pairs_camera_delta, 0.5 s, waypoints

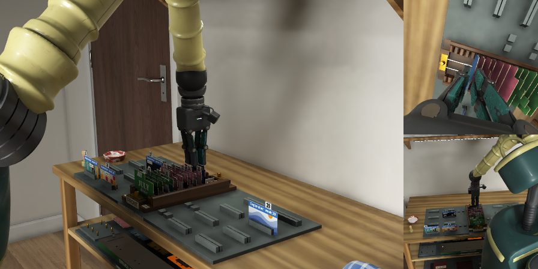R -18 66 1563, 4 97 25, -82 18 -54, 13. Camera 541, -2 -97 -24

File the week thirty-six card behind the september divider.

position x=-75 y=-44 z=+33 rotation rx=-0.3 ry=-0.1 rz=+0.3 grip=+11
